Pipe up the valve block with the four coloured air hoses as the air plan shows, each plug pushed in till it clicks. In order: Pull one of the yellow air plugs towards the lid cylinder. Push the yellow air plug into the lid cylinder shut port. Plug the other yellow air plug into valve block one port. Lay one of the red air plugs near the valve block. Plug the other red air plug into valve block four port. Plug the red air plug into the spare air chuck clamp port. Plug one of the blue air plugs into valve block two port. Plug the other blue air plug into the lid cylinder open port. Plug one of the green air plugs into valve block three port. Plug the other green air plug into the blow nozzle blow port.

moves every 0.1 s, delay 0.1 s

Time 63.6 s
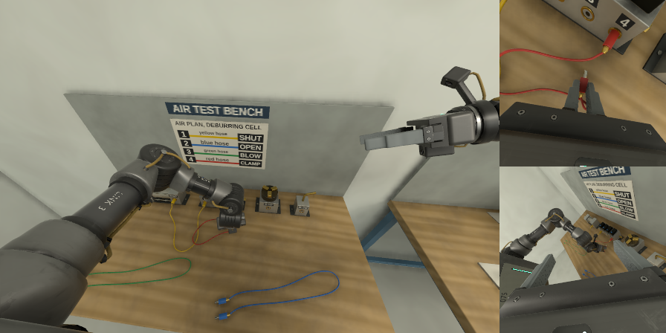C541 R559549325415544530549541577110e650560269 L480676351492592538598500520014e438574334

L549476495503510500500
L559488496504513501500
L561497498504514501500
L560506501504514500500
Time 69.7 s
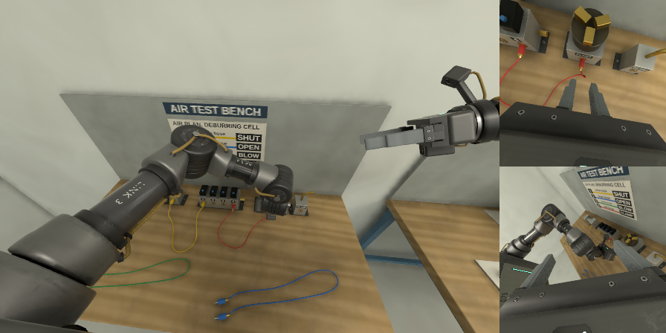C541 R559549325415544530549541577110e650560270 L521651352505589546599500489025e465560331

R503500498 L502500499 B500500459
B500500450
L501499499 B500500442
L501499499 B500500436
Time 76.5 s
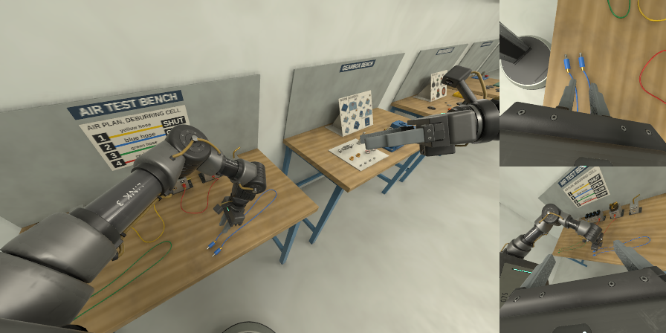C541 R559549325415544530549541577110e650560269 L471663338459588478452500587025e460561333

L484508494499477500500
L489506496500484500500
L495503498500492500500
L499501499500497500500
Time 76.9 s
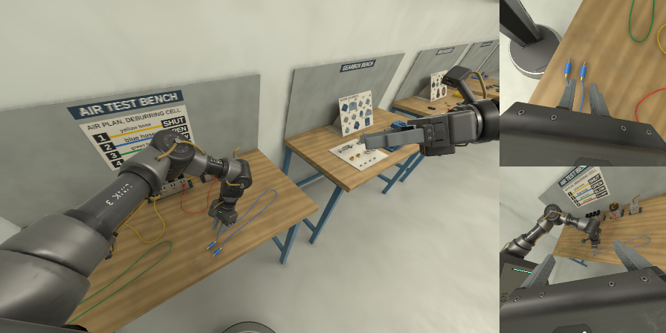C541 R559549325415544530549541577110e650560269 L465667336467588466428500570025e449565335

hold
hold
hold
L496509497
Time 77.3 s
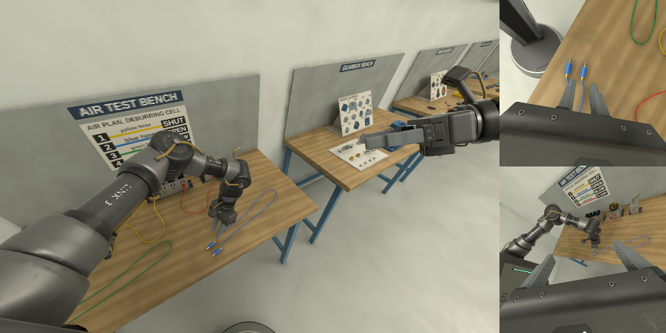C541 R559549325415544530549541577110e650560269 L465667336468588466427500569025e448566335

L492520493
L488531489500501500500
L486534488
L488529489
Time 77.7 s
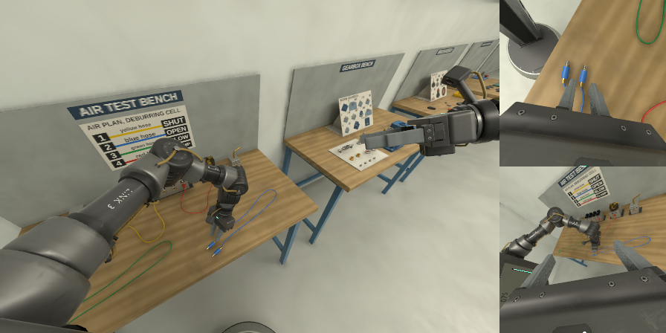C541 R559549325415544530549541577110e650560269 L462675333467588466428500569025e446571334

L492520492
L496510496
hold
hold
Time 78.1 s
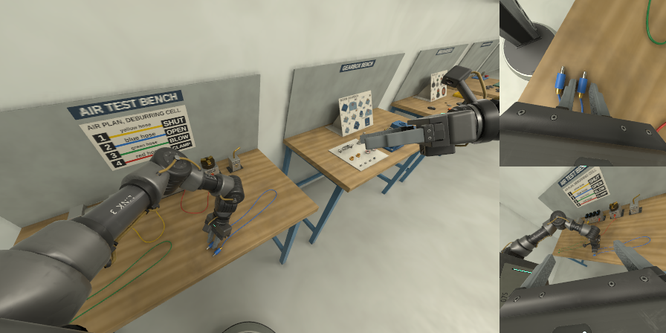C541 R559549325415544530549541577110e650560269 L459682331467588466428500570025e445577333

L500500500500500500475
hold
L500500500
hold
hold
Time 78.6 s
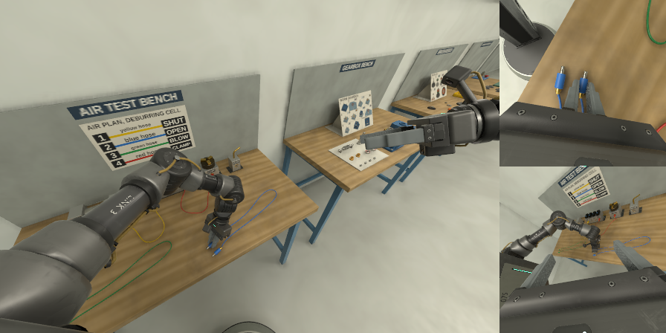C541 R559549325415544530549541577110e650560269 L459683331467588466428500570014e444578333

hold
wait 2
L501489501e499488502
L501476504500501500500
L494463511500508500500
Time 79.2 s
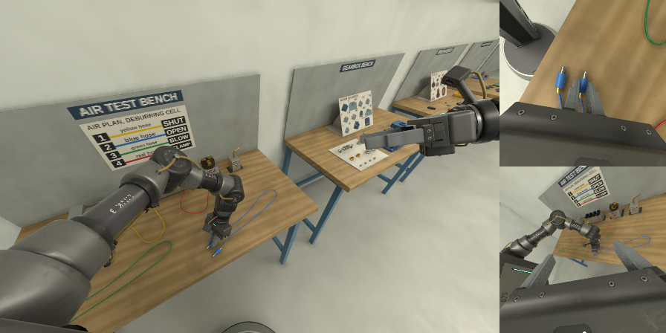C541 R559549325415544530549541577110e650560269 L460680331467588466428500570013e445577333

L483458517500516500500
L471466523500525500500
L463478526500531501500
L459488527500533501500e490477502
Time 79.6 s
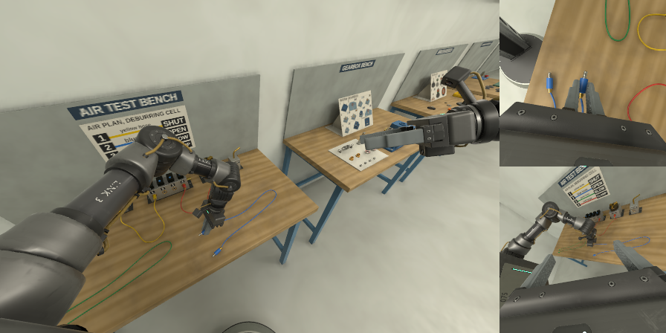C541 R559549325415543530549541577110e650560269 L452666339460589476448500585013e441563336

L459492528500534500500
L459494528500534500500e474488501
L459496528500534500500e464496499
L460498527501533500500e456502497
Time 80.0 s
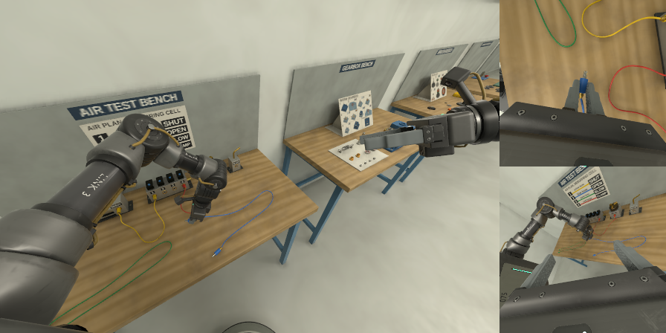C541 R559549325415543530549541577110e650560269 L435663350453588496492500600013e434556336

Re500500501 L459499528501534500500e452503494
Re500500500 L460502528501534500500e447507490
L462503528501534500500e442509485
L462506527500534500500e435515479
